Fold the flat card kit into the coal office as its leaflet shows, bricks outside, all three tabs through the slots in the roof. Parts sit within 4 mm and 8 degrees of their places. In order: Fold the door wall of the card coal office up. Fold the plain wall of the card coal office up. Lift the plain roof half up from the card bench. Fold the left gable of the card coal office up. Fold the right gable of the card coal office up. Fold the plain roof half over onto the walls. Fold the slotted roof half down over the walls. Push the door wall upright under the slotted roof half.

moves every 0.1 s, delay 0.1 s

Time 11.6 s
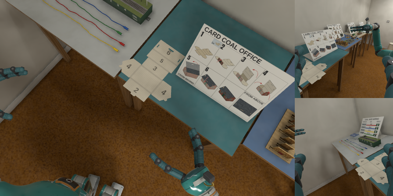C573 R521663263449506586584524549126t500425646i512574647m488574647e549728183 L399656302599507492492496400126t500575645i512426647m488426647e324724294

R501482501e495480496 L500482501e497480489
R501487502e493483495 L501487502499500500500e497483486
R501495503499501501500e494489494 L502495503e496489487
R501502503498501501500 L502502504499499501500
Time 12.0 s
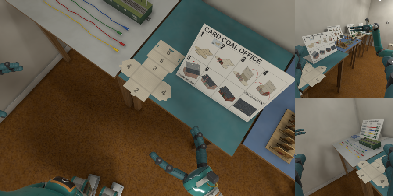C573 R521656264449506586584524549126t500425646i512574647m488574647e546720181 L399649302599507492492495400126t500575645i512426647m488426647e323715289

hold
R500499501 L500499500500500500500
hold
R500498499
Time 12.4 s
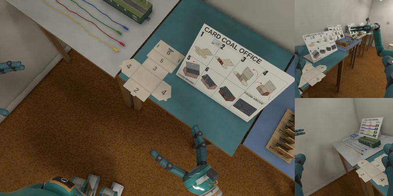C573 R521658265449507586584526548126t500425646i512574647m488574647e546719180 L399650303599508492493494400126t500575645i512426647m488426647e322714288

hold
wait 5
B501500499
B507503494
B518508485
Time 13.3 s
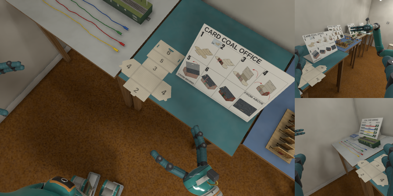C573 R522657265449507586584525548126t500425646i512574647m488574647e546719180 L400650303599508492492494400126t500575645i512426647m488426647e322714288

B530512474
B541516465
B550519458
B555520453
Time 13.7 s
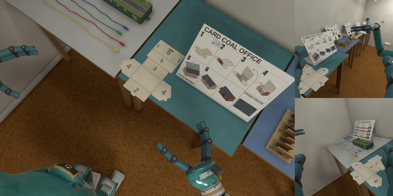C573 R527657270457507590588525540126t500425646i512574647m488574647e544719183 L409650320598508484484494401126t500575645i512426647m488426647e329714307

B557521451
B557521451
B555521453
B550519458
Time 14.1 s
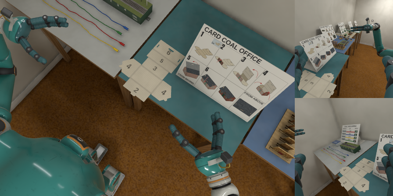C573 R537657280471507595593525526126t500425646i512574647m488574647e541719191 L428650346595508469469494405126t500575645i512426647m488426647e347714345

B541516465
B531512473
B520508482
B509503492
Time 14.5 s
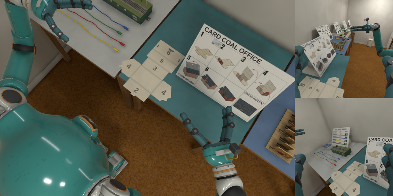C573 R545658285481508598595525517126t500425646i512574647m488574647e540719197 L443650363591508459460494409126t500575645i512426647m488426647e364714372

hold
hold
hold
hold
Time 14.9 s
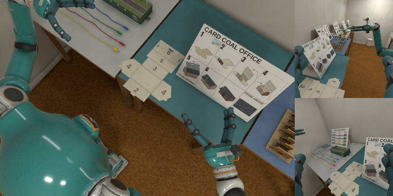C573 R546657284481507598595525516126t500425646i512574647m488574647e540719197 L444650362591508459459494409126t500575645i512426647m488426647e366714374

hold
hold
hold
R499503502500500499500 L501503498499499502500t500499500i500501500m500501500
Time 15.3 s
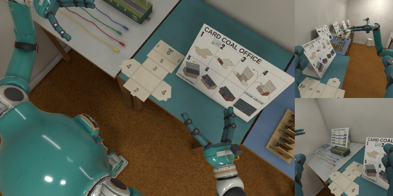C573 R546657285481507598595525516126t500425646i512574647m488574647e540719197 L444650363591508459459494409126t500575645i512426647m488426647e366714374

R498507506499500498500 L502507497497499504500t500498500
R496515513498501496500 L505514495493497507500t500494502i500505502m500505502
R495523520497501494500 L508519492490495510500t500497500i500503500m500503500
R494526522497501494500 L509522490489494512500t500494502i500505502m500505502
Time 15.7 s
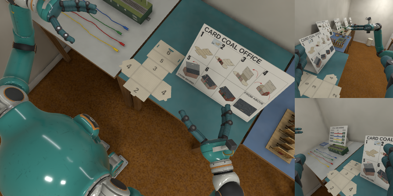C573 R544662289483510598597521515126t500425646i512574647m488574647e539720197 L446655361591512461463484408126t500571646i512429647m488429647e364715374

R494525521497501494500 L509523490489494512500t500486504i500511503m500511503
R494524520497500493500 L510524491489494512500t500499500i500499500m500499500
R494524520496500494500 L510524492489493512500t500494501i500505501m500505501
R495525521496501494500 L510525492489493511500t500506496i500496497m500496497
